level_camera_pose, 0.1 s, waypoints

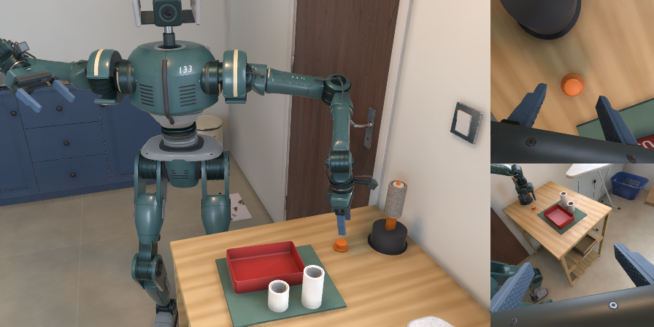R -517 401 1130, 75 56 -37, -38 -10 -92, 110. L 297 768 1084, 15 99 -2, -37 4 -93, 68. Base. Camera 859, 0 46 89, 100 0 0
R371600533575556463462490408110 L574692521515599498463504407068 B500500500

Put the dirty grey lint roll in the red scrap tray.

R371601533 L579677521532595498479505402068
